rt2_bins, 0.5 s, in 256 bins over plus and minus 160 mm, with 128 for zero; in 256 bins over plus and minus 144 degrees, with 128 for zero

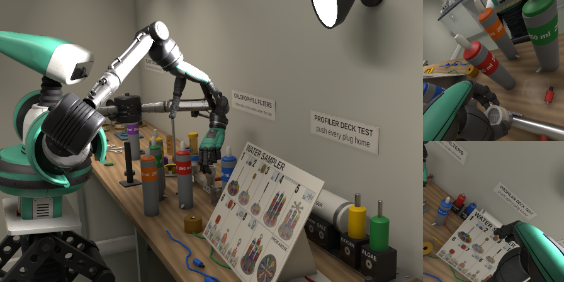R 354 -297 386, 0 0 -100, 100 0 0, 96, tips 15 -12 123, 21 106 124, 4 106 125, -13 107 122, -28 104 102. L 554 83 111, 8 5 -100, 77 63 9, 31, tips 26 -25 124, 24 -72 125, 3 -71 126, -10 -43 56, -22 -42 51. Base. Camera -139 -1523 623, 39 89 -23, 91 -41 -4

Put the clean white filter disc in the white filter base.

0 128 128 128 128 128 128 0 128 128 128 128 128 128 128 128 128 128 128 128 128 128 128 128 128 128 128 128 128 121 122 136 129 127 122 128 130 121 128 128 131 134 128 129 132 128 128 128
